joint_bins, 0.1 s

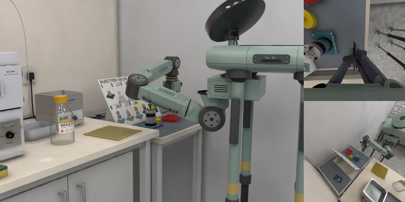R joints -11 107 71 107 68 102 5, 533 -319 120, 0 0 -100, -96 28 0, 3. Torso joints 594. Base. Camera -141 1464 477, 40 -90 -16, -91 -40 0

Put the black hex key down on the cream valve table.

130 124 128 132 130 130 162 0 128 128 128 128
